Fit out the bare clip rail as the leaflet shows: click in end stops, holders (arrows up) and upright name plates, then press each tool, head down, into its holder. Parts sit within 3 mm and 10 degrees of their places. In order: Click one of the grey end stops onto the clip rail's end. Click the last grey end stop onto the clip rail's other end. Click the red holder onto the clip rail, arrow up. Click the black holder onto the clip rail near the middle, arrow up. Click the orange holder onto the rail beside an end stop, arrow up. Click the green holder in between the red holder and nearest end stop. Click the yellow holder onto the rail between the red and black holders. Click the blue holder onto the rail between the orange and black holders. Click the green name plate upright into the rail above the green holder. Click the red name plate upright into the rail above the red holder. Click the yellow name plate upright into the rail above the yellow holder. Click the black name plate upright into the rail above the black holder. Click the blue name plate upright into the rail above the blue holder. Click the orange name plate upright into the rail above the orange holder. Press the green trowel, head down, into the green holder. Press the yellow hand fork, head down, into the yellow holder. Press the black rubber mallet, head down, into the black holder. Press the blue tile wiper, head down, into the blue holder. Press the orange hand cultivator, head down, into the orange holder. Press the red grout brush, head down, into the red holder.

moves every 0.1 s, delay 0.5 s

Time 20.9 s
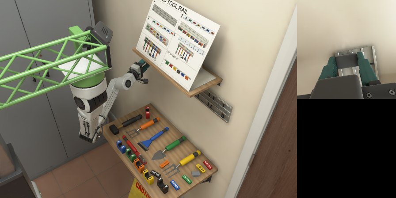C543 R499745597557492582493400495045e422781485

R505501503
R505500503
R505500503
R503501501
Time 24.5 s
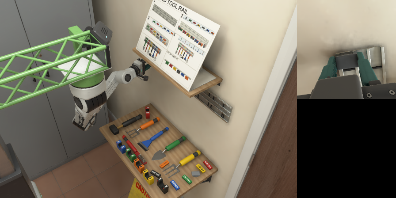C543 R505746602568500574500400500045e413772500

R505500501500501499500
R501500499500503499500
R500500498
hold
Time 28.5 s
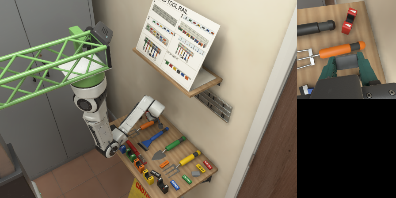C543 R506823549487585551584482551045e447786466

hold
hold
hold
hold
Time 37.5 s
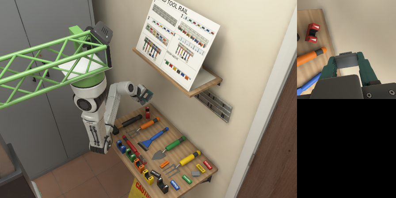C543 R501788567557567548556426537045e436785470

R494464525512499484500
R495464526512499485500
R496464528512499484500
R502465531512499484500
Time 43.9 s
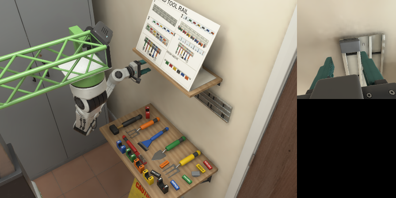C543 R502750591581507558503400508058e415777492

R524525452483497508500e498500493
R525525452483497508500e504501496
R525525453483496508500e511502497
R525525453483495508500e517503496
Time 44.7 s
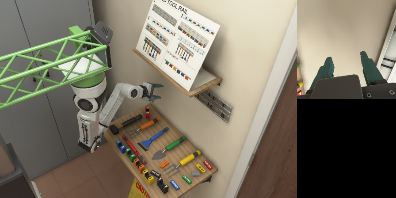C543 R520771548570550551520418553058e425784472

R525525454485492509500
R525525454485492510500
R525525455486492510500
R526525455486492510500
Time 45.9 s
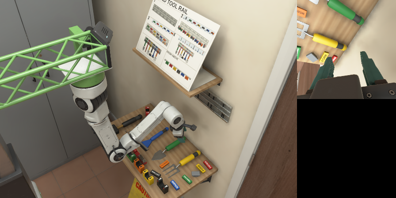C543 R550802493529593522516473595058e460784457

R516533471493494508500
R508526484496496505500
R502516495
R500507499499499500500
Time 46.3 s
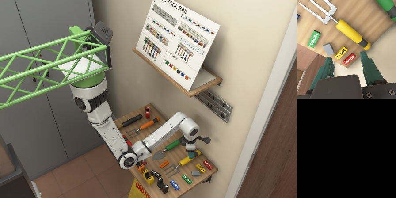C543 R560814474513599510506490599058e474778444

R500501500
hold
hold
hold
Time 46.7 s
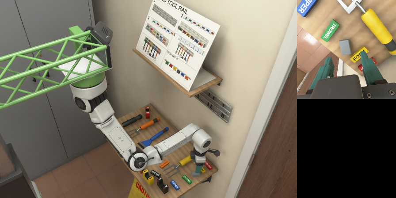C543 R567828463500600501498499600058e485771436

R500501500500500500484
R499511500
R499521501501501500500
R499528501e497503507
R500529500
R500523500500500499500
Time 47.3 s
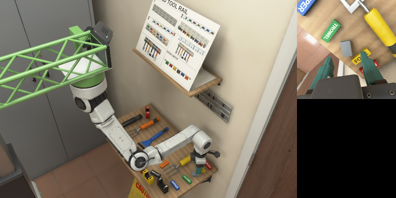C543 R567829462500600500497500600058e486771436

R500514500
R499506500
hold
hold
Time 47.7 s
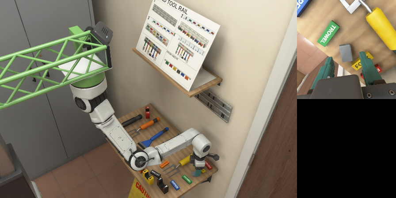C543 R567837462499600501498499600050e486771438

hold
hold
R500500500500500500460
R500500500500500500460
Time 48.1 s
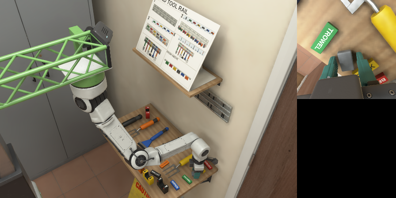C543 R566844463500600501498499600042e486771439

R500500500500500500460
hold
hold
R500499500500500500464
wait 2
R500494500
R500484500
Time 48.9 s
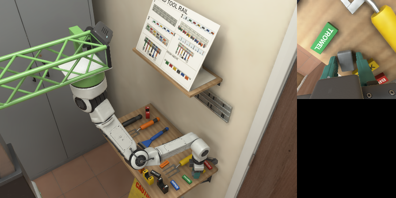C543 R566844462500600501498499600036e485772439

R501473500502499497500
R502464501505497491500e481509495
R503460502508495487500e473513497
R504460502509494485500e472513499
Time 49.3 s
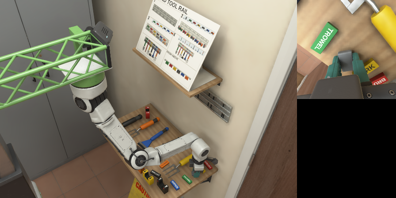C543 R566844463500600501498499600027e485771439

R505462502509494484500
R505463502508495483500e475509496
R505463502508495483500e477505491
R505463502508495482500e479503488
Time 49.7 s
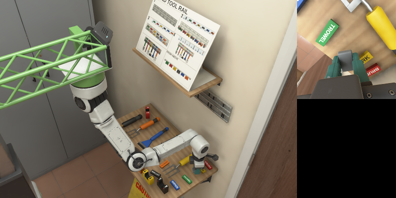C543 R567832463509599505495495600027e478775437

R505464502508494482500e481502486
R505465503508494483500e482501485
R505465502507495483500e484498483
R506465502507496482500e484496480
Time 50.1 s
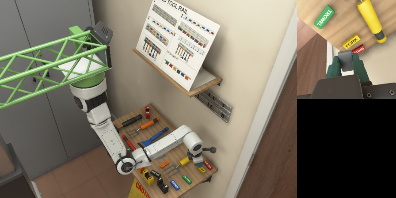C543 R569818463528594517486487598027e470778436

R505465502507496482500e485495477
R505465502506496482500e487493475
R506464502506496482500e489490473
R506464503506496481500e490488472
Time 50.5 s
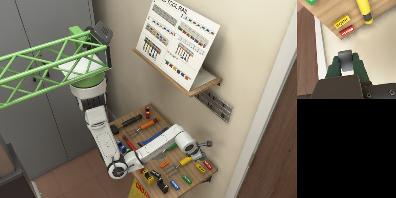C543 R571802464549582529474482595027e462779431

R506464503506497481500e492487473
R506463503506497481500e495487476
R507463504506497481500e498488479
R508462504506498481500e501489484
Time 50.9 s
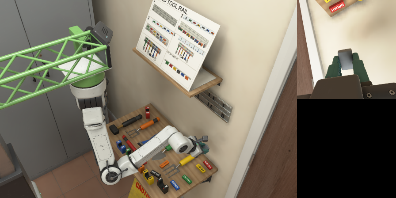C543 R573786465569561540463482591027e455776419

R510462505505499481500e504492490
R511462506505499481500e507496497
R515463509505499481500e512502507
R521465514505500480500e518507517
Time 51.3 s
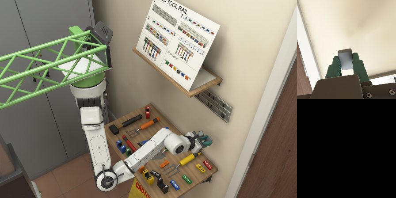C543 R576772466579540546455486588027e452771411

R522475516504500484500e520509522
R519488515503500490500e518508520
R513496509502501495500e512506514
R506500504e505503508
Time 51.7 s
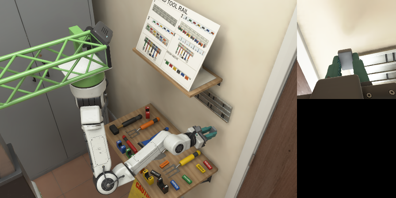C543 R580756468585514550450493587027e454768406

Re501501503
hold
hold
hold
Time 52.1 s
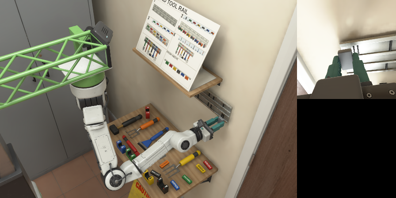C543 R589746475586492551449500586027e463771414

hold
R501499500
hold
hold
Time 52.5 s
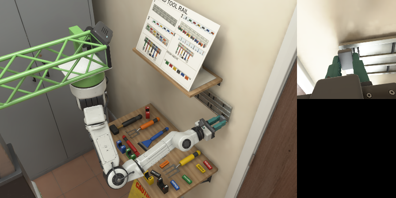C543 R590746475586491550450500586027e463771414

hold
R502499501
R505499501501499500500
R506500503
R505500503500500500500
R502501505
R500503505499500501500
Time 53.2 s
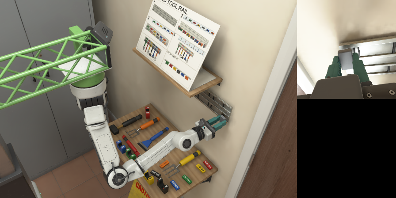C543 R590746475586491550450500586027e464771414

R501503505498496504500
R503501504496493506500
R503501502496494505500
R502500501497496504500
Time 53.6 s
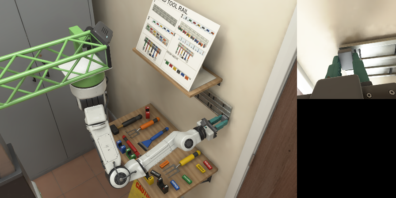C543 R592746476586491551449500586027e466770415

hold
hold
hold
R501500501
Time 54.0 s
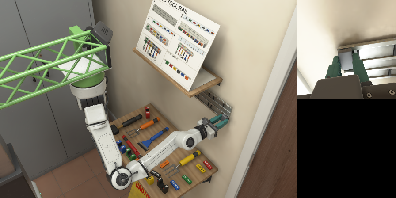C543 R592746477583496555445500583027e469766409

R499500499
R497500498
R496500496502503497500
R496499494504507494500
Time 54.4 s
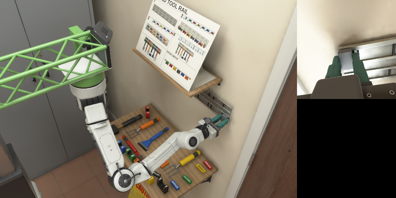C543 R593746477581500558442500581027e471761404

R498498495505508493500
R501498499503505496500
R504499502
R502500503
R499503504
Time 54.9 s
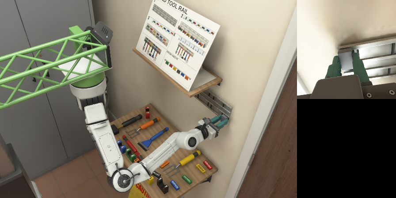C543 R592746476582499557443500582027e470762405

R498504504
R499502503498497502500
R501502503496494505500
R502501502496493506500
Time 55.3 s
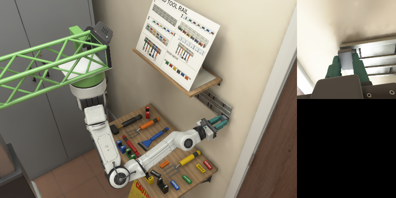C543 R592746476586491550449499586027e466770415

R502500502497495505500
R502500501498497503500
hold
hold
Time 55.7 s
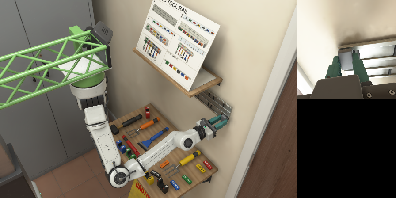C543 R592746477585493552447500585027e467767411

R502500502
R505500504
R506500505
R507500505
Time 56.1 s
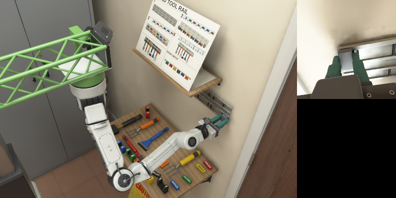C543 R592746477582499558442500582027e471762405

R507500505
hold
R504500503
R501500501
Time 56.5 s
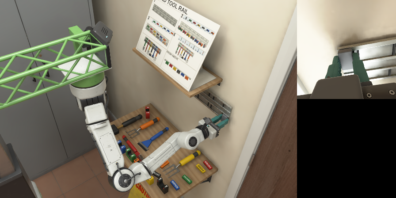C543 R593746477582499558442500582027e471761404

R501500501
R501500501
hold
hold
R500500500500500500500
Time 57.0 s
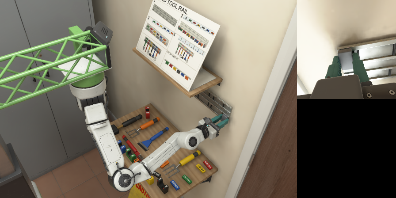C543 R593746477582499558442500582027e471761405

hold
hold
hold
R500500500499500501540
R500500500499500501540
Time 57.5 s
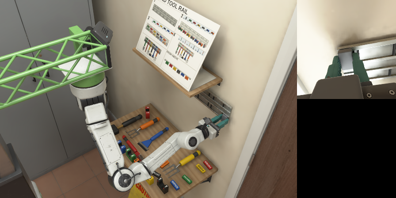C543 R593746477582499558442500582027e471762405

R500500500500500501540
R500500500499500501540
R500499500499500500540
R500499500500500500540
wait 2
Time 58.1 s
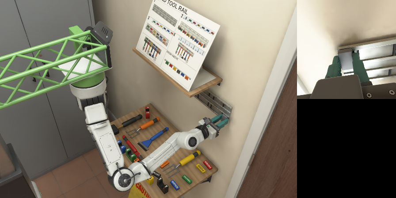C543 R593746477582498557443500582027e471762406

hold
hold
R495501498499499501500
R486502493499499502500
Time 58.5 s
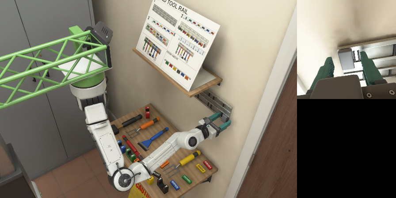C543 R593746477582498557443500582066e471762405

R474505495498500505500
R463513508497501509500
R457520523496501511500
R457524531496502513500e482514509
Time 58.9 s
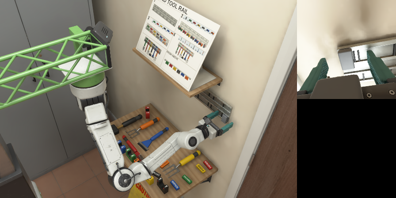C543 R593746477582498557443500582084e471762405

R460525535496502514500e488515515
R462525538495502515500e495515518
R463525539495502515500e500514521
R463526540495502515500e503516525
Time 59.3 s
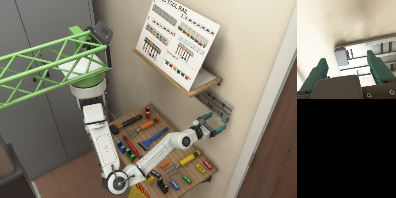C543 R583749477582506557443497582084e464761400

R464526540495503515500e505517530
R465526540494503515500e506517535
R465526540494503516500
R465526540494504516500
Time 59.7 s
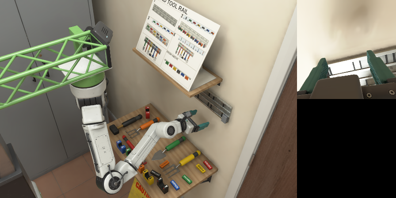C543 R566759491580525554446491584084e458767406

R466527540494505516500
R467527540494505515500
R469525537494504514500
R475520530495504511500
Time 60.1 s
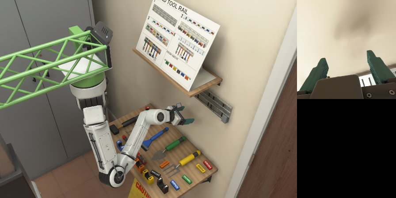C543 R552770508575546548452486587084e460774418

R480516524496503509500e474509549
R482514521497503508500e463507554
R480517522497503509500e449501565
R477520526495504510500e448494569
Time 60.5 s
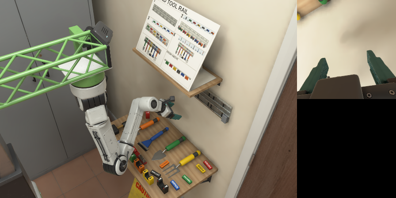C543 R536783528564567538463483591084e458783445

R476520530495505510500e461488562
R474522534494505511500e472484553
R470526537493505512500e478482548
R469528539493505513500e483480545
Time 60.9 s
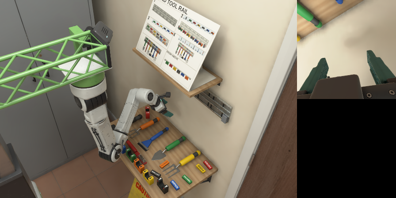C543 R529789537556576533468483593084e449785462

R469529539493506513500e488480542
R470530539494506512500e492479538
R471532538494506511500e496478536
R474536536493505511500
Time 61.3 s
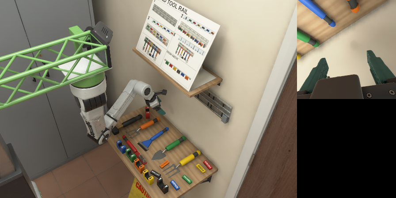C543 R519798549545586524477486596084e432781488

R477538532493505510500
R485533521496504507500
R493525510498502505500
R499515503
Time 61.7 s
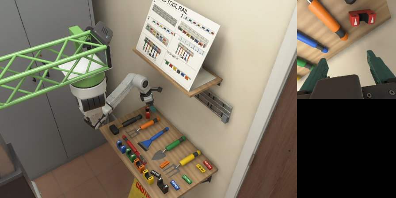C543 R506811566529595512487492599084e427773506

hold
hold
hold
hold
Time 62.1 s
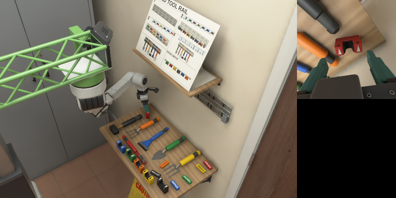C543 R497825579516599501495499600084e430764518

R501507500500501500500
R502514501
R502519500
R502519500
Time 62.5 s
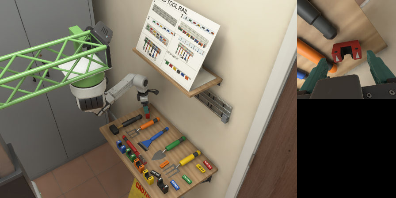C543 R497829580514599501495500600084e432764519

R502515500
R501510500
hold
hold
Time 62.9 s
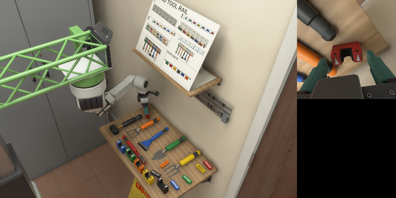C543 R497833581514599501496500600084e433764519

hold
R500500500499500500460
R501500500499500500460
R500500500500500500460e498498503
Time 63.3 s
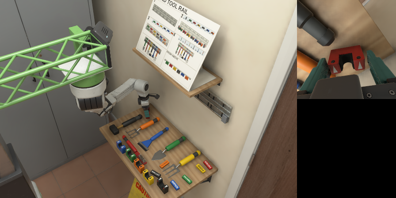C543 R498839581514599501496500600084e435764519

R500499500
R500499500500500500460
R500499500500500500460
R500499500500500500490
R500500500500500500490
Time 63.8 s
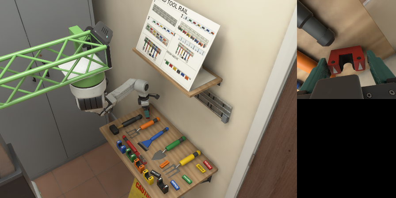C543 R498839581514599500496501600084e436764519

R500494499500500500490
R499483500
R498472500503506497500
R499464499508515494500
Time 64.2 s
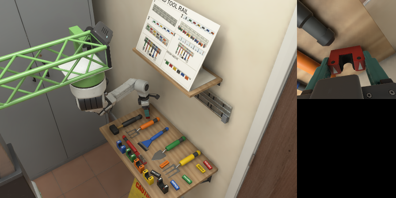C543 R498839581514599500496500600069e435764520

R501462497512522492500e475508484
R502464496514524491500e475508483
R502466495516525491500e477508481
R503467493517524492500e480509480
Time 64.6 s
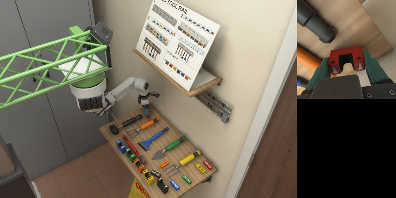C543 R498833581515599502499499600069e432764519

R504467492518524494500
R503469492519523495500
R503469492520522495500
R504469492521522496500e485505482
